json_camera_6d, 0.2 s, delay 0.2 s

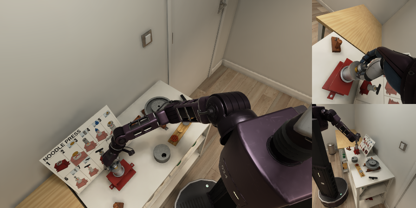R -207 304 922, 7 58 81, -75 57 -34, 25, tips 13 20 105, 20 58 105, 6 57 105, -8 34 55, -18 33 50. Base. Camera 1097, -7 -59 -80
{"arm": {"position": [-0.207, 0.304, 0.922], "rotation": [0.655, 0.587, -0.475, -0.752, 0.566, -0.338], "gripper": 0.025, "thumb": [0.013, 0.020, 0.105], "index": [0.020, 0.058, 0.105], "middle": [0.006, 0.057, 0.105], "ring": [-0.008, 0.034, 0.055], "little": [-0.018, 0.033, 0.050]}, "base": [0.000, 0.000, 0.000]}

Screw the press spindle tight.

{"arm": {"position": [-0.209, 0.303, 0.921], "rotation": [0.839, 0.401, -0.368, -0.540, 0.700, -0.468], "gripper": 0.019, "thumb": [0.013, 0.026, 0.104], "index": [0.020, 0.056, 0.105], "middle": [0.005, 0.056, 0.105], "ring": [-0.008, 0.034, 0.055], "little": [-0.018, 0.033, 0.050]}, "base": [0.000, 0.000, 0.000]}
